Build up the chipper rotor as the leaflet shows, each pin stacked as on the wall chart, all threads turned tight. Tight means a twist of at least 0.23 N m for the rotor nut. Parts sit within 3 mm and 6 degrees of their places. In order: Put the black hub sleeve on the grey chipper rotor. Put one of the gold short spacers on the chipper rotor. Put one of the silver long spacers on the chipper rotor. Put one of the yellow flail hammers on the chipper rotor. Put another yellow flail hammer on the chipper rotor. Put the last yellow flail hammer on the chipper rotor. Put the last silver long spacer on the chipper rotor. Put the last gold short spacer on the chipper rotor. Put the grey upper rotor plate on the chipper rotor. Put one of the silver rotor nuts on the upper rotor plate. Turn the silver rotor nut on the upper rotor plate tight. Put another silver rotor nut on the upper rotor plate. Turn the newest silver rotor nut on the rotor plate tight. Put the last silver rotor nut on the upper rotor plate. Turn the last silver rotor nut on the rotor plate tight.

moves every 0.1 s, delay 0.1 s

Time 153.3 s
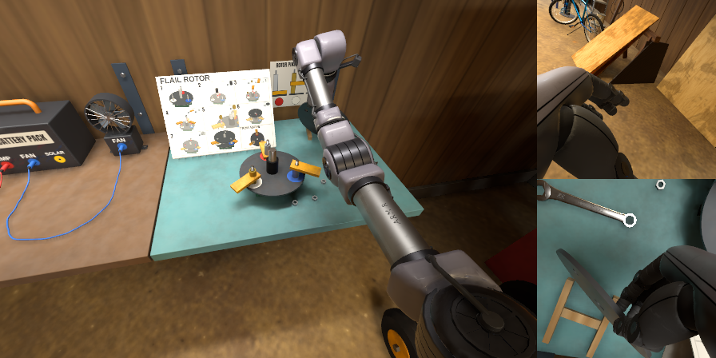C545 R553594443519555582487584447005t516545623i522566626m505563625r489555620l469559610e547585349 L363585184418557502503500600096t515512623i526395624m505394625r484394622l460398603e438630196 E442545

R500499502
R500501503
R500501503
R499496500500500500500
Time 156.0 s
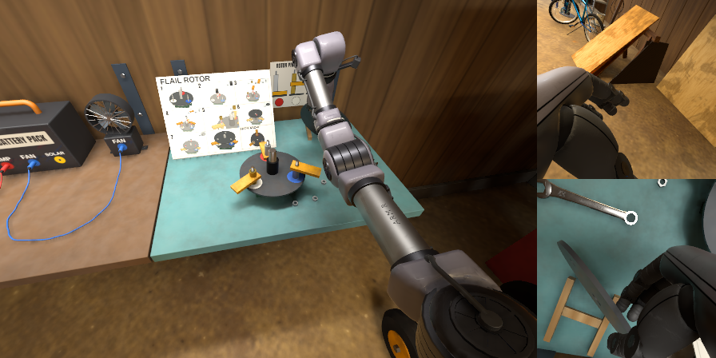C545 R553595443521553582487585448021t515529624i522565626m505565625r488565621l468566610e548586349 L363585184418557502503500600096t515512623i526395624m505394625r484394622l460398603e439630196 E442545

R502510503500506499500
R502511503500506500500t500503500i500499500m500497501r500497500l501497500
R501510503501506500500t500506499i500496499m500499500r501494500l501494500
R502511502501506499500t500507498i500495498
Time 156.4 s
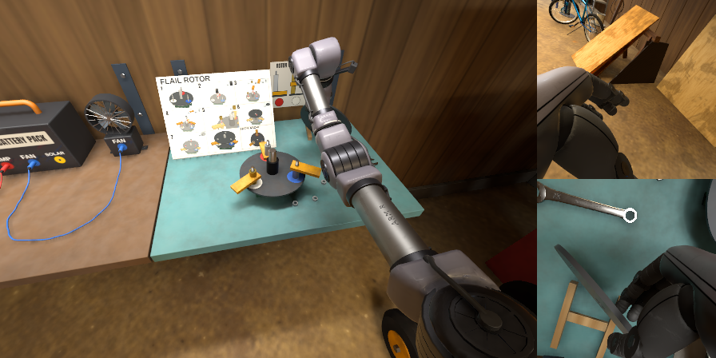C545 R554599444528553580483585450019t515530624i522564626m505563626r488564622l468564610e547587349 L363585184418557502503500600096t515512623i526395624m505394625r484394622l460398603e439630196 E442545

R501511502501507499500i500495499
R501510502501507499500
R501510501501507499500r500499500
R501509501500506500500
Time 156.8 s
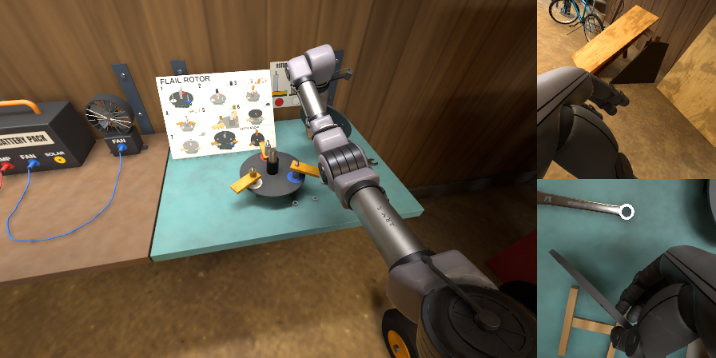C545 R554603444536551578479586454013t515535623i522562625m505564625r488559621l469560610e545588348 L363585184418557502503500600096t515512623i526395624m505394625r484394622l460398603e439630196 E442545

R502505501500503500500t501503500i500497499
R502502502t501504499i500496499m500499500
Rt501505499
Rt500506498i500495498m500499499
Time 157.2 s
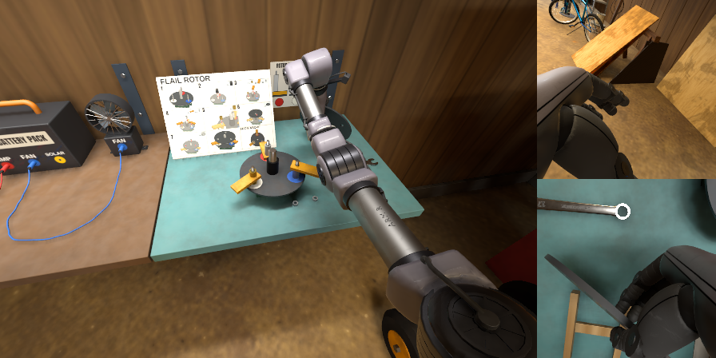C545 R554604444540551577477586455012t516536623i522562625m505563625r488559621l469560610e545588348 L363585184418557502503500600096t515512623i526395624m505394625r484394622l460398603e439630196 E442545

Rt500506498i499493498m500498499l500499500
Rt500500501i499493499m500498500l500498500
Rt500499501r500498499
Rt500500501i499492498
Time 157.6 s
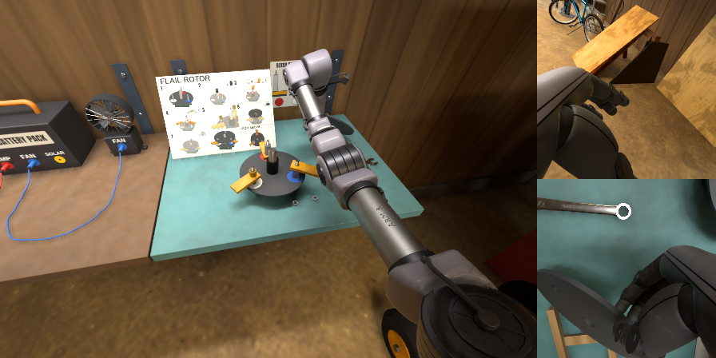C545 R554605444539551577477586455009t516540622i522565626m505563625r488559622l469559610e545588348 L363585184418557502503500600096t515512623i526395624m505394625r484394622l460398603e438630196 E442545

Rt500502499i499490497m500498499
R500499501t500503499
Rt500505498i499488497m500496499l500498500
Rt500505498i499487496m500496499
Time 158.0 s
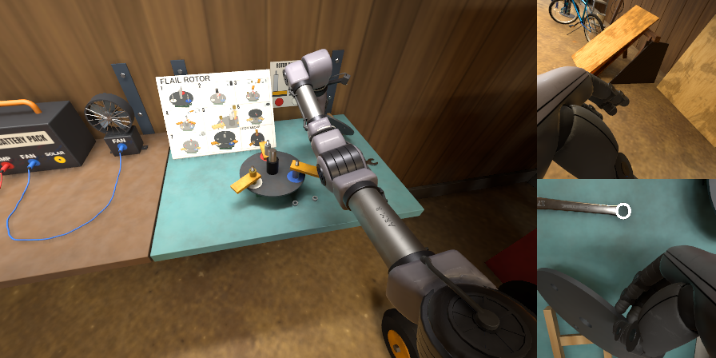C545 R554605444539551577477586455005t516543621i522564626m505561624r488558621l470558610e545588348 L363585184418557502503500600096t515512623i526395624m505394625r484394622l460398603e438630196 E442545

Rt501504498
Rt500501500i499490497
Rt500495502i499494498m500500501
Rt499494502i500496499
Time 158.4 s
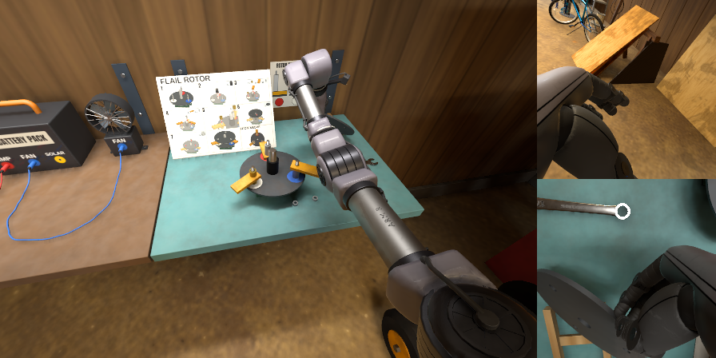C545 R554605444539551577477586455000t516545621i522559625m505559624r488558621l470556610e545588348 L363585184418557502503500600096t515512623i526395624m505394625r484394622l460398603e439630196 E442545

Rt500496501i500496499m500501500
Rt500501500i500494498m500500499
hold
Rt500503499i499493498m500499500
Rt500503499i499493498
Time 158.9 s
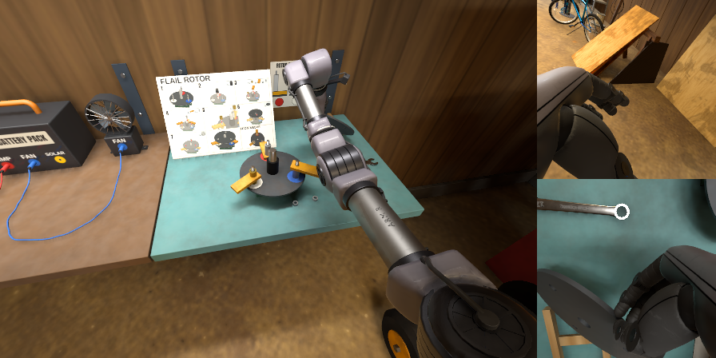C545 R554605444539551576477586455000t516544621i522560625m505559624r488558621l470556610e544588348 L363585184418557502503500600096t515512623i526395624m505394625r484394622l460398603e439630196 E442545

Rt500504499i499492498m500499500
Rt501504499r500499500
Rt501504498i499492497m500499499
Rt501504498i499491497
Rm500499500r500499500
Rt500502499
Rt499494502i500496499m500502501
Rt499489504i500499500m500503501r500501500
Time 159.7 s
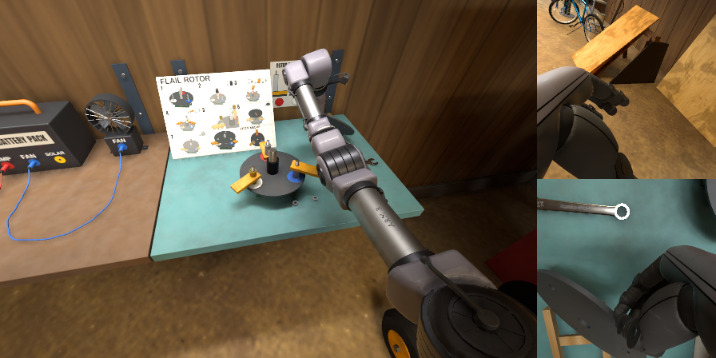C545 R554605444539551576477586455000t516548619i521558625m505557624r488557621l470556610e544588348 L363585184418557502503500600096t515512623i526395624m505394625r484394622l460398603e439630196 E442545

Rt499492503i500497499
Rt501509496i499490496m500498499r500499500
Rt502519492i499486495m500495498
Rt502517492i499486495r500498499
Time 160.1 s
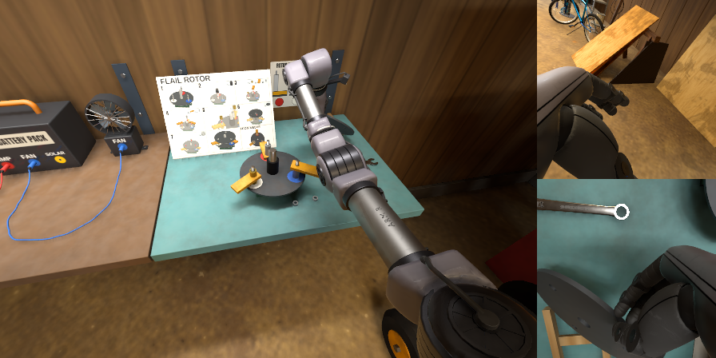C545 R554605444539551576477586454000t516546620i521559625m505558624r488557621l470556610e544588348 L363585184418557502503500600096t515512623i526395624m505394625r484394622l460398603e439630196 E442545

Rt501508496r500498499
Rt501499500i499492497m500501500r500499500
Rt500490504i500496499m500503501r500502501
Rt499487505i500499500m500504502
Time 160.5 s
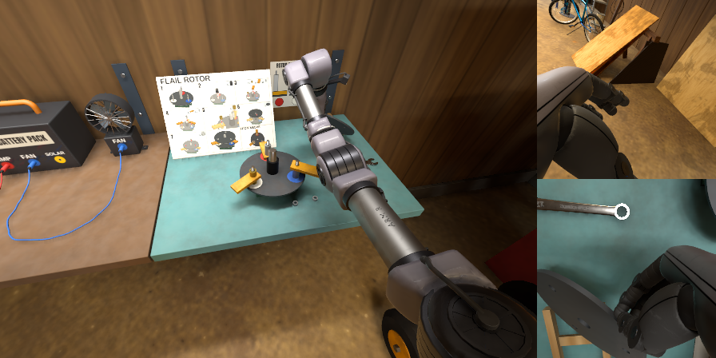C545 R554605444539551576477586455000t516548619i521558625m505558623r488555621l470556610e544588348 L363585184418557502503500600096t515512623i526395624m505394625r484394622l460398603e439630196 E442545

Rt499492503i500497499m500502501r500501501
Rt501509496i499490496m500497499r500499500
Rt503523489i499483493m500494497r500497499
Rt503523488i499482493m500494497r500496498
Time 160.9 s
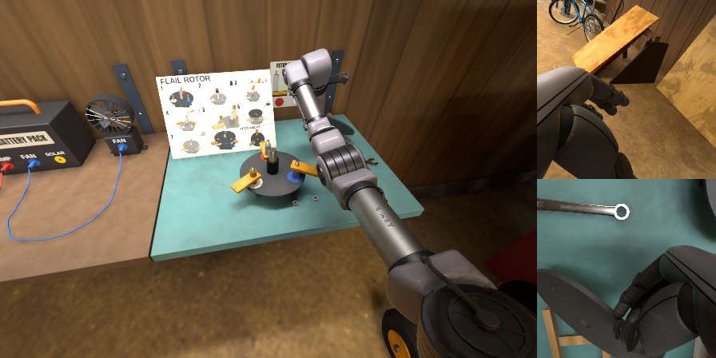C545 R554605444539551576477586454000t516550619i521558625m505557623r488555621l470556610e544588348 L363585184418557502503500600096t515512623i526395624m505394625r484394622l460398603e439630196 E442545

Rt502514493i499484494r500497499
Rt501504499i499489496m500499500r500499500
Rt500495502i499493498m500502501r500502501
Rt499486506i500502501m500502503r500501501l501497500
Rt499490505m500499502r500498501l501496500
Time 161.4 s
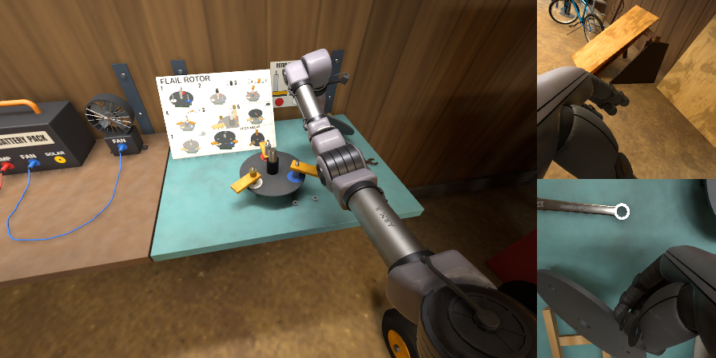C545 R554605444539551576477586455000t516549619i521559625m505557624r489554621l470556610e544588348 L363585184418557502503500600096t515512623i526395624m505394625r484394622l460398603e439630196 E442545

Rm500497501r500497501
Rt500500501m500495500
Rt500502501i500497499m500495500
R504501504501500499500t500501501i500496499m500498500l500501500
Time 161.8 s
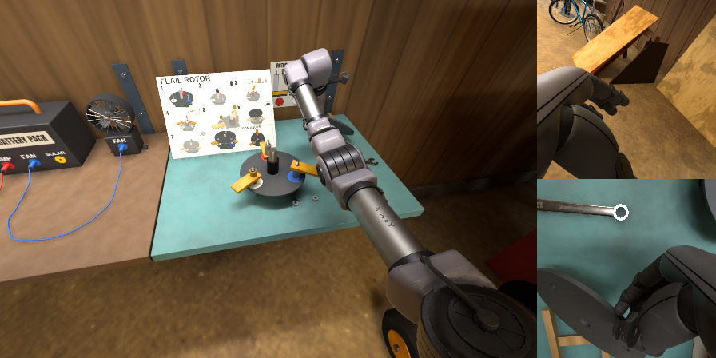C545 R553605444539551576477586454002t515541624i522563626m505554625r489551622l471552610e544588348 L363585184418557502503500600096t515512623i526395624m505394625r484394622l460398603e439630196 E442545

R504501504505500497500t500498500m500502500r500503500l499503500
R504501504508500496500t500494500i500498499m500506500r499507500l498507500
R505501503509500495500t500492500m500508500r499507500
R505501504510499495500r499507500l499505500
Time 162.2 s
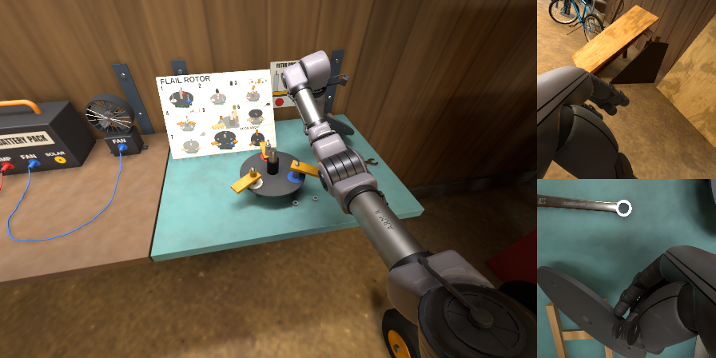C545 R554604444541544580480590461006t515538624i522562625m505556625r488556622l470557610e548595347 L363585184418557502503500600096t515512623i526395624m505394625r484394622l460398603e439630196 E442545

R505500505510499495500l499504500
R505500505510500494500
R506500506509500494500l500501500
R506500507510500495500
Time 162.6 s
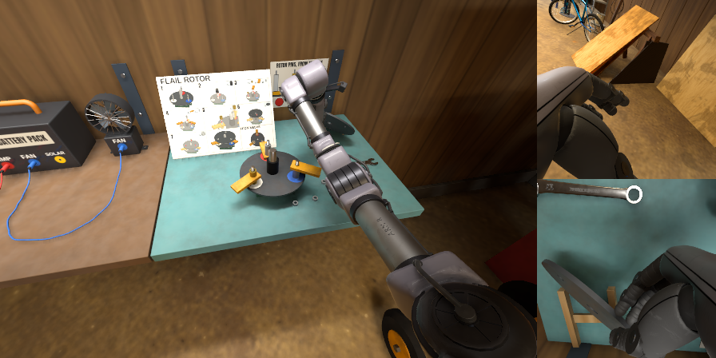C545 R554604445544530585487595473012t515534624i522561625m505559625r488561622l469562610e553603346 L363585184418557502503500600096t515512623i526395624m505394625r484394622l460398603e439630196 E442545

R508499508510500495500i500499501m500503501
R508498508509500495500
R508496509506500496500m500505503
R509496510504500497500m500506503
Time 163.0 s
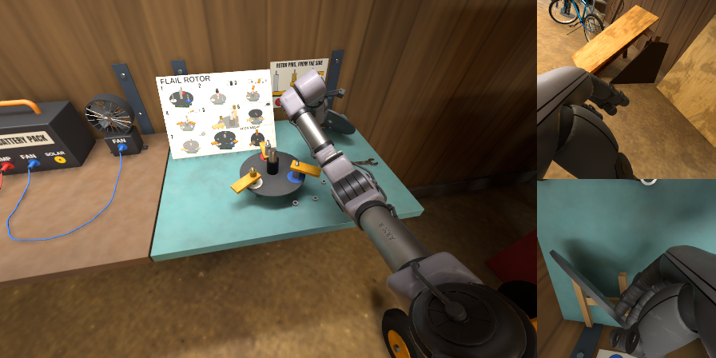C545 R556602447545516588493599486011t515533624i522561626m505557623r488561622l469562610e557606345 L363585184418557502503500600096t515512623i526395624m505394625r484394622l460398603e439630196 E442545

R509496510m500507504
R508497509502500499500i500498499m500509504
Rm500510504
R504501503m500511505
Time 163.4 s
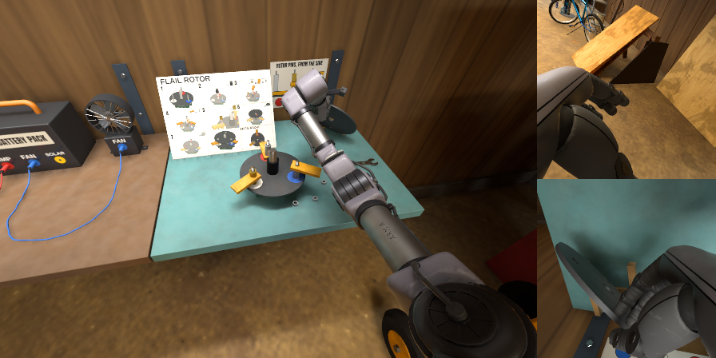C545 R558600450545511589495599490010t515533624i522561626m505556623r488561622l469562610e557605345 L363585184418557502503500600096t515512623i526395624m505394625r484394622l460398603e439630196 E442545

Rm500512505
Rm500513505
R504501503i500498499m500514505
R506499506501500499500m500514506
R508497510m500515506
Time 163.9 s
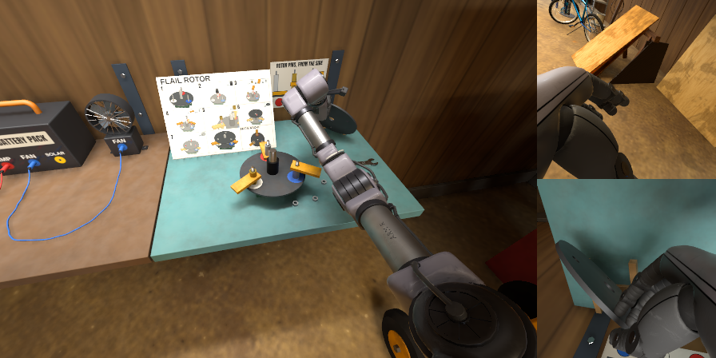C545 R559599450545511589495599490011t515533624i522562625m505557623r488561622l469562610e557605345 L363585184418557502503500600096t515512623i526395624m505394625r484394622l460398603e439630196 E442545

R509496512502501498500m500515506
R509494511503501498500m500499500
R508495510m500491497
R508495510502500499500
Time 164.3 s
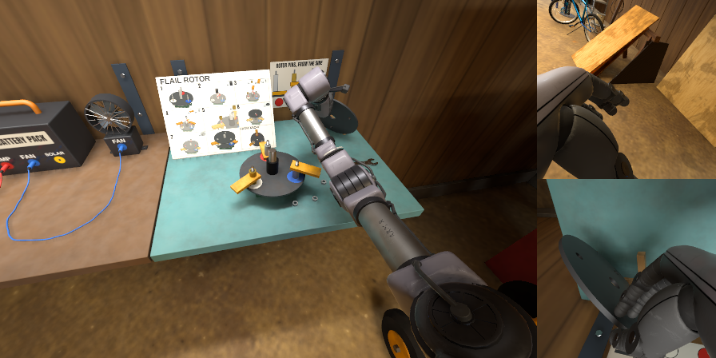C545 R562597454546507589497600494016t515533624i522560625m505568628r488561622l469562610e554601346 L363585184418557502503500600096t515512623i526395624m505394625r484394622l460398603e439630196 E442545

R508496511503500498500m500495498
R507496510t500498500i500502501m500500499r500502500l500502500
R505498506t500497500i500503501l499503500
R503499503t500498500r500501500l500502500
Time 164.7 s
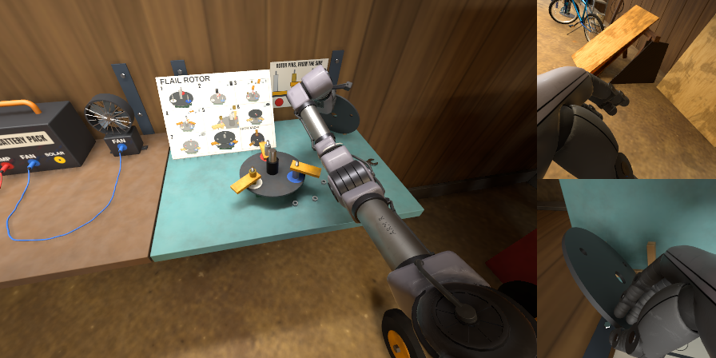C545 R564595458546504589498600496014t515532625i522560625m505562626r488562622l469563610e552599347 L363585184418557502503500600096t515512623i526395624m505394625r484394622l460398603e438630196 E442545

R502500502t500496500i501506501m500503500r500503500l499503500
R502500502t500499500i500504501m500501500r500501500l500501500
Rt500496500i501507500m500504500r500504500l499503500
R502500502t500499500i500504500m500501500r500501500l500501500
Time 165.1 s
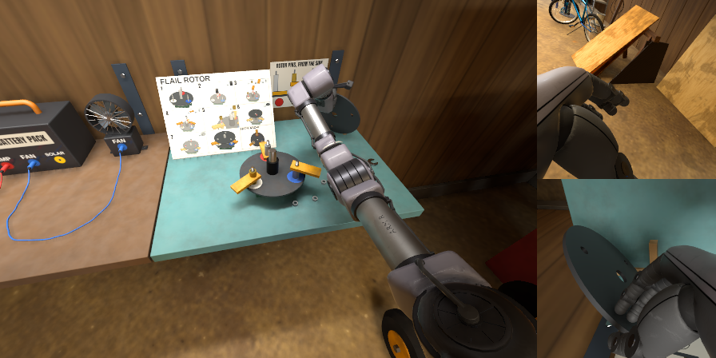C545 R565595459546504589498600496020t515529625i522564626m505564626r488565622l468566610e552598347 L363585184418557502503500600096t515512623i526395624m505394625r484394622l460398603e439630196 E442545

R502500502499500500500t500496500i501507500m500504500r500504500l499504500
R502500502t501499500i500505500m500501500r500501500l500501500
Rt501496500i501507500m500504500r500504500l499504500
R502501502t500494500i501508500m500506500r499506500l499506500
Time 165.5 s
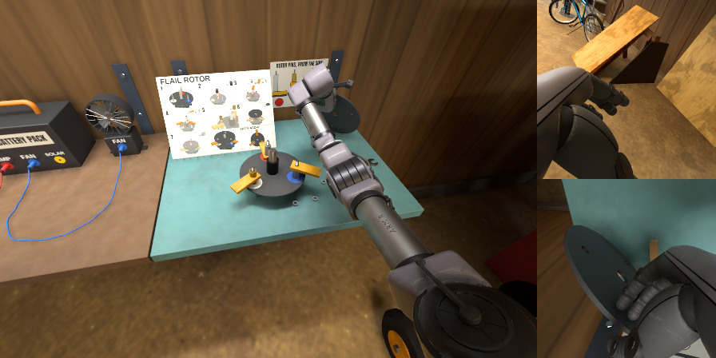C545 R565595459546505589498600495028t515526625i523570625m505567626r487568622l467569610e552597347 L363585184418557502503500600096t515512623i526395624m505394625r484394622l460398603e439630196 E442545

R502504502499500501500l499505500
R503507502498500501500
R503508501498500501500i500501500m500502500
R503508501498500501500i500497500
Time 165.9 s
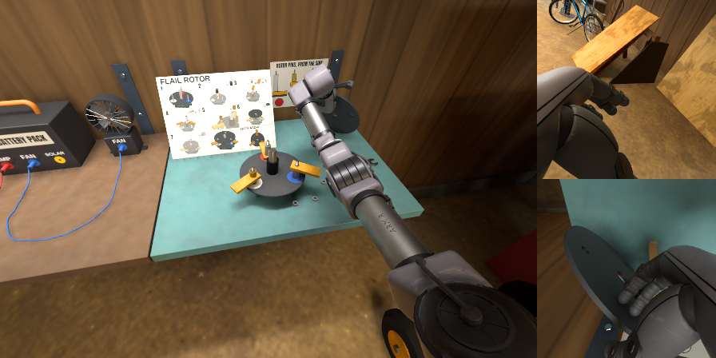C545 R566598460545507589497600493040t515521625i523578625m505573625r487574622l466574610e551597347 L363585184418557502503500600096t515512623i526395624m505394625r484394622l460398603e439630196 E442545

R503508502498500501500i500496500
R503507502i500495500
R502504502i500496500
R502501501500500500500i500496500m500499500
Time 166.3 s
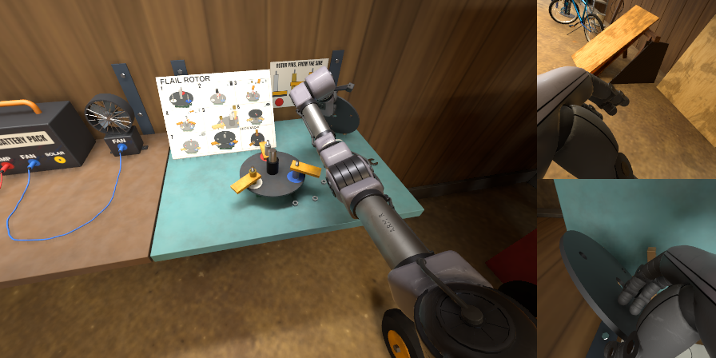C545 R566601460545510589496599491039t515520625i523574625m505574625r487574622l466574610e552597347 L363585184418557502503500600096t515512623i526395624m505394625r484394622l460398603e439630196 E442545

R502500501
R502499501500500500500
R502500501t500502500m500498500r500498500l500499500
R500501499498500501500t501504499m500499500
R498502497497500501500t501510498i500495499m500498499r500497500l501497500
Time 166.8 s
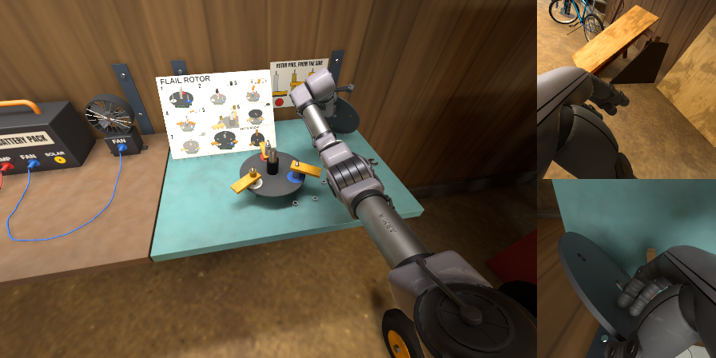C545 R566602459545512588494599489035t515522624i523573625m505572625r487572622l466573610e552596347 L363585184418557502503500600096t515512623i526395624m505394625r484394622l460398603e439630196 E442545

R497503497496500502500t501512498i499494499m500497500r500495500l501494500
R497504497496500502500t500504500i500496500m500499500
R497503497496500502500
R497504497496500502500
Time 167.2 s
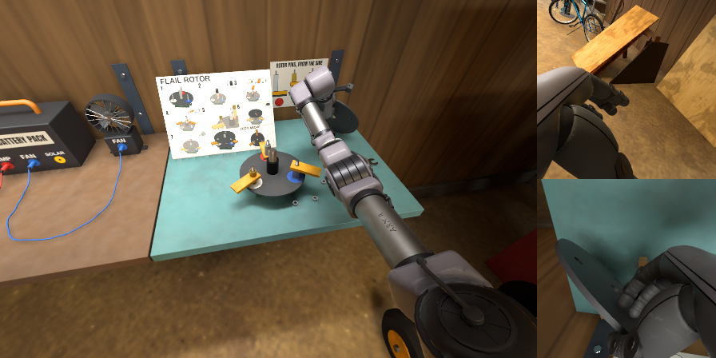C545 R564604457545519587491598483027t516529623i523572625m505570625r487568622l468568610e551596347 L363585184418557502503500600096t515512623i526395624m505394625r484394622l460398603e439630196 E442545

R498504497496500502500i500497499
R498504497496500502500
R498503497497499502500
R497503497497499502500
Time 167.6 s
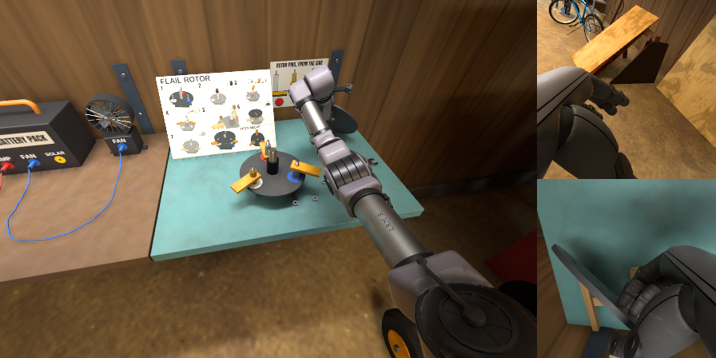C545 R563606455544526586488597477028t515529624i523572625m505571625r487567622l468567610e550595348 L363585184418557502503500600096t515512623i526395624m505394625r484394622l460398603e439630196 E442545

R498504498496500502500
R497504498496500502500
R497503498497500502500
R498503498497500501500
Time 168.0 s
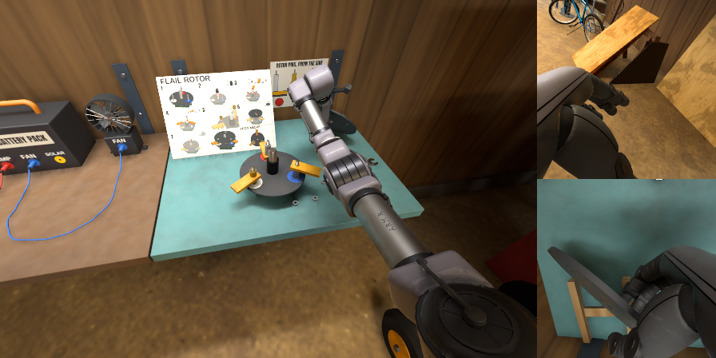C545 R561609453543533584485595471029t515529624i523573625m505572625r487567622l468567610e550595348 L363585184418557502503500600096t515512623i526395624m505394625r484394622l460398603e439630196 E442545

R499501500498500501500
R500499502r500499500
hold
hold
hold
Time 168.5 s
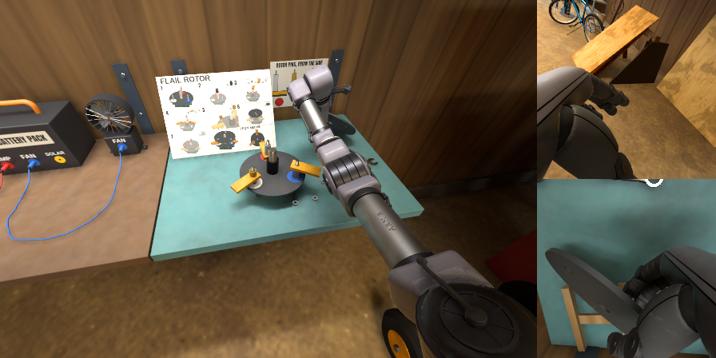C545 R561610452543535583484594469029t515529624i523573625m505572625r487568622l468567610e549594348 L363585184418557502503500600096t515512623i526395624m505394625r484394622l460398603e439630196 E442545

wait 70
R503496504504500498500
R505494506507500496500
R506494507508500496500
R506494507509500496500
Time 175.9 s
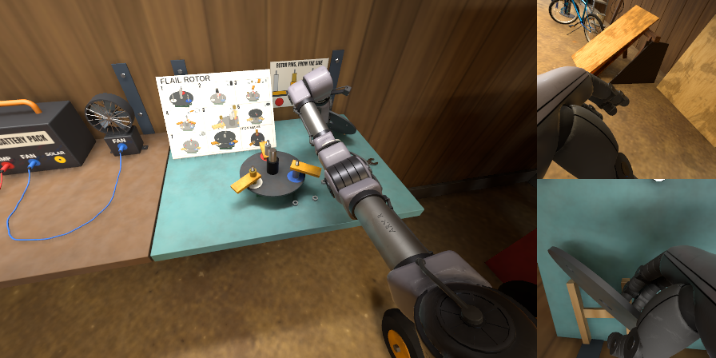C545 R562608453544528586488596475029t515529624i523573625m505572625r487567622l468567610e551598347 L363585184418557502503500600096t515512623i526395624m505394625r484394622l460398603e439630196 E442545

R506494506509500495500
R507494506509500495500
R507495507509500496500
R507495507509500496500
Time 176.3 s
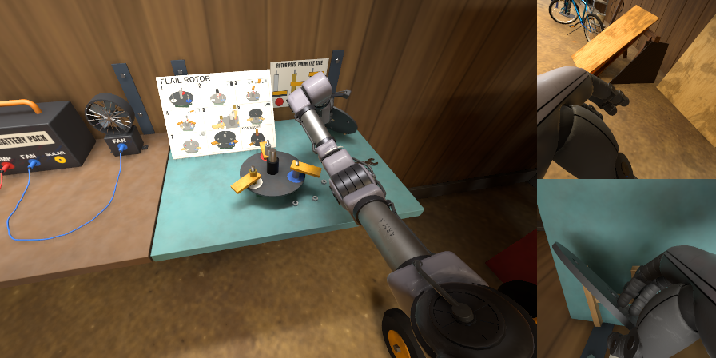C545 R563606455545514588493599487028t515529624i523572625m505571625r487567622l468567610e555602346 L363585184418557502503500600096t515512623i526395624m505394625r484394622l460398603e439630196 E442545

R506495507508500495500
R506496506508500495500
R507497507509499495500
R507496507508499496500
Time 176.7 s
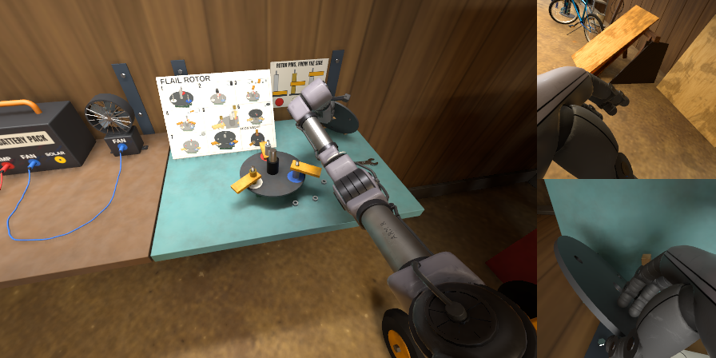C545 R565605457546502589499600498033t515523625i523573625m505571625r487567622l468567610e559606345 L363585184418557502503500600096t515512623i526395624m505394625r484394622l460398603e439630196 E442545

R506497506506500497500
Rt500508498
Rt500510498i500495500
Rt500512498i500494500m500499500
Rt501513498
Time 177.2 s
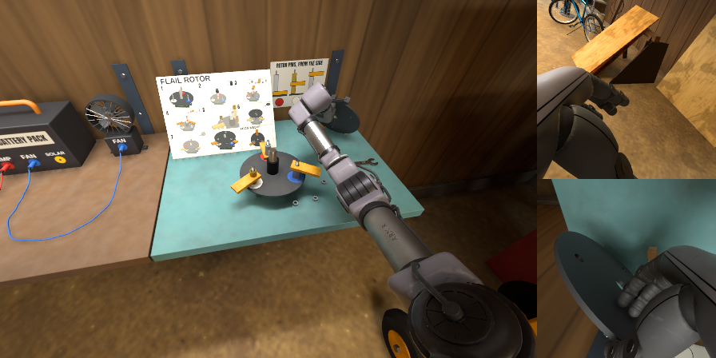C545 R566604457546499589500600502036t515521625i523573625m505571625r487567622l468567610e559606345 L363585184418557502503500600096t515512623i526395624m505394625r484394622l460398603e439630196 E442545

R504499504501499498500t501514497i499493500
Rt501515496i499492499m500498499r500499500
R503500503500499498500t501516496
R502501502499499499500t501517496i499491499
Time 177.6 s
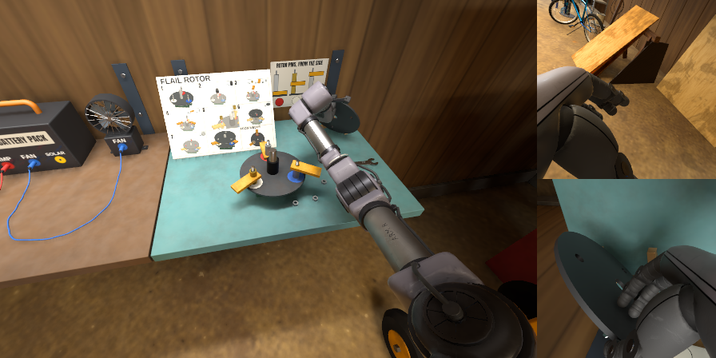C545 R565604457545500589500600500034t516522624i523573625m505569624r488566622l468567610e559606345 L363585184418557502503500600096t515512623i526395624m505394625r484394622l460398603e439630196 E442545

R502501502499499500500t501518496m500499500
R502501501499500500500
R501502501498500500500t501518495i499489498m500499500
R501503501498500500500t501519495m500498500
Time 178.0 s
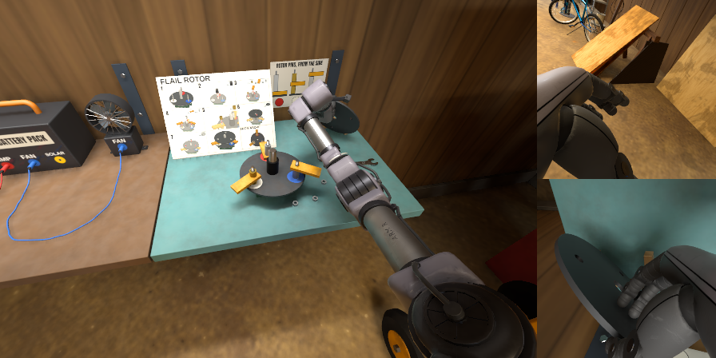C545 R565605456545505589498600496030t516526624i523573625m505569624r488566622l468567610e558605345 L363585184418557502503500600096t515512623i526395624m505394625r484394622l460398603e439630196 E442545

R501503501498500501500
R501503501497500501500t501518495i499488497m500498500
R501503501497500501500t501518495i499488497
R501502501497500501500t502517495i499488497m500498500
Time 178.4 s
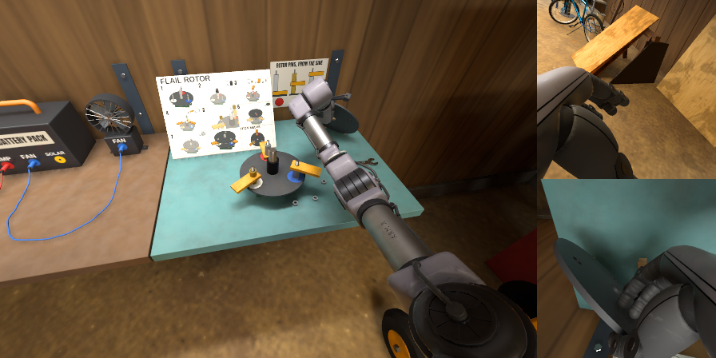C545 R564606455545511589495599490023t516531622i523571625m505568623r488566622l468567610e557604345 L363585184418557502503500600096t515512623i526395624m505394625r484394622l460398603e439630196 E442545

R501502501497500501500t502517495i499488497
R501502502497500501500
R501502502497500501500t501516494i499484496m500494499r500496499l500498500
R501502502497500501500
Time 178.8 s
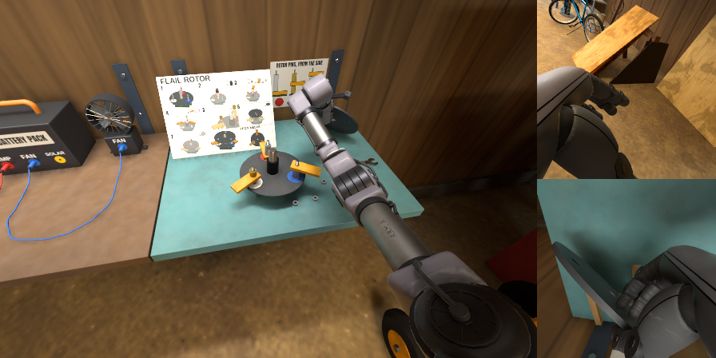C545 R563607454545518588493598484017t516538621i523570625m505568623r488565622l468567610e556602346 L363585184418557502503500600096t515512623i526395624m505394625r484394622l460398603e439630196 E442545

R501501503t501516494i499484496r500496499
hold
R503499504t502516494i499484496m500494499r500501500
Ri499483496m500493499
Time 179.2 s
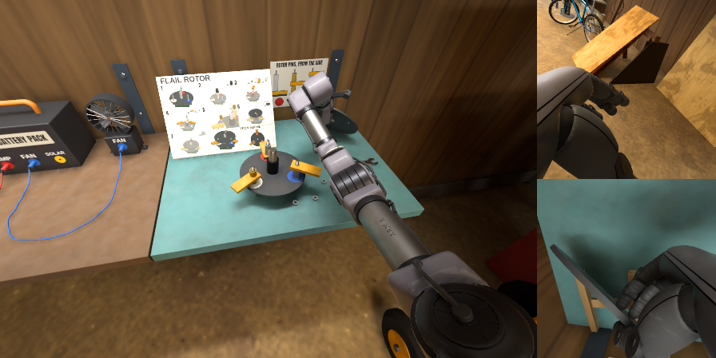C545 R563608454544521587491598481014t516540620i522569625m505568624r488562621l468566610e555601346 L363585184418557502503500600096t515512623i526395624m505394625r484394622l460398603e439630197 E442545

hold
R503498505i499482495r500498500
R500493501
R497487497504499498500
R495481495i498481494m500490497r500502500
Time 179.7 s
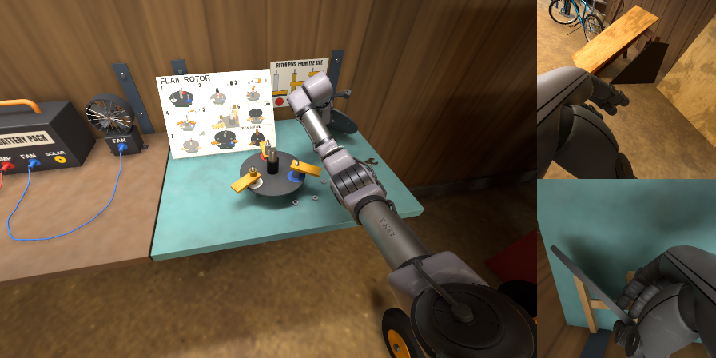C545 R562608453544521587491598480012t517543619i523570626m505569625r488562621l468566610e556602346 L363585184418557502503500600096t515512623i526395624m505394625r484394622l460398603e439630197 E442545

R494478493505499498500
R493477492
R493477492505500497500t501514492i498480494m500490496r500497499
R493475493
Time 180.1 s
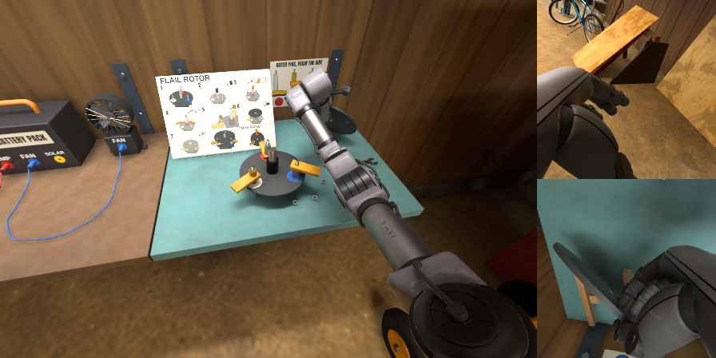C545 R559601449543519588492598483015t517542620i523572626m505572626r488563621l468566610e557604346 L363585184418557502503500600096t515512623i526395624m505394625r484394622l460398603e438629197 E442545

R494477494504500497500
R496484497
hold
hold
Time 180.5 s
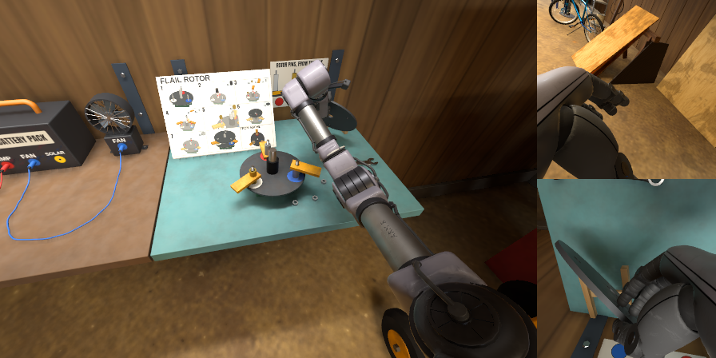C545 R557595446543517589493599484016t518542620i523573626m505572625r488563621l468566610e557603346 L363585184418557502503500600096t515512623i526395624m505394625r484394622l460398603e438630197 E442545

hold
hold
hold
R501494503
R501493504
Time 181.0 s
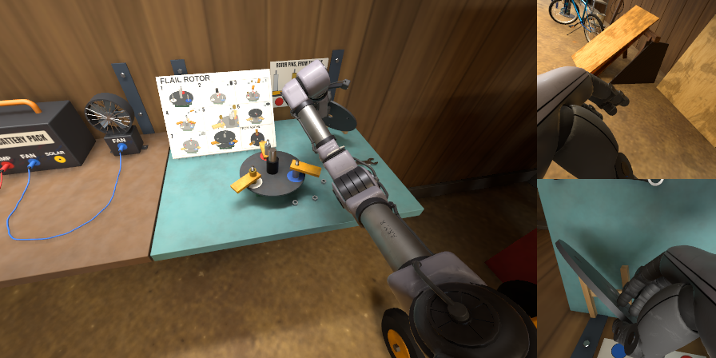C545 R557595446543517589493599485016t518542620i523574626m505572625r488563621l468566610e556603346 L363585184418557502503500600096t515512623i526395624m505394625r484394622l460398603e438630197 E442545

R500493505
R500494504
hold
hold
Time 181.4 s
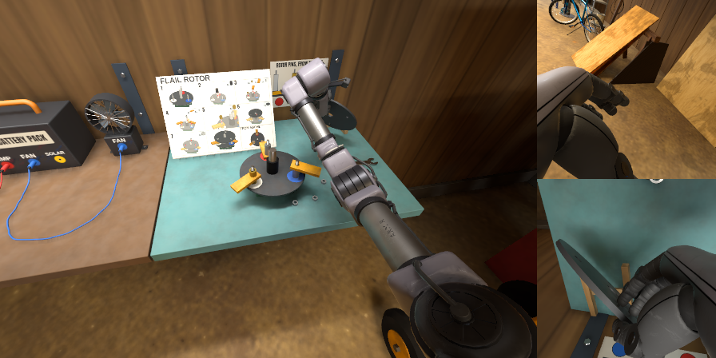C545 R557595447543517589493599485016t518542620i523574626m505572625r488562621l468566610e555602346 L363585184418557502503500600096t515512623i526395624m505394625r484394622l460398603e439630197 E442545

L500500502
R500491502e504499499 L500496502e500496500
R500484502e504492499 L500489502e500489500
R500475502504500498500e503484499 L500481502e500481500
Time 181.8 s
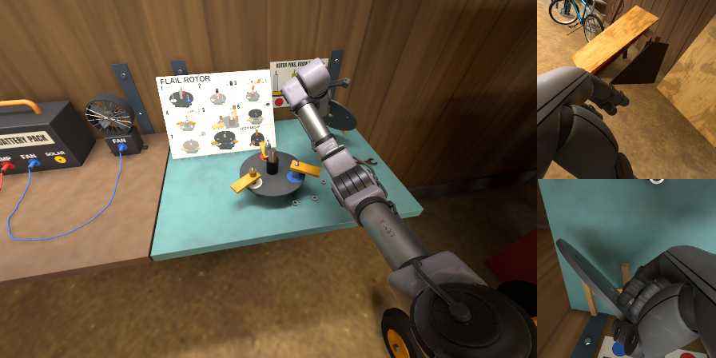C545 R557595446543517589493599485017t518542620i523574626m505572625r488562621l468566610e556603346 L363585184418557502503500600096t515512623i526395624m505394625r484394622l460398603e438629197 E442545

R500470503e501479500 L500476503e499476501
R500466503504500497500e498476500 L501472503e497473502
R500470502e499477500 L501474502e498475501
R500473502e501479500 L500477502e499477500
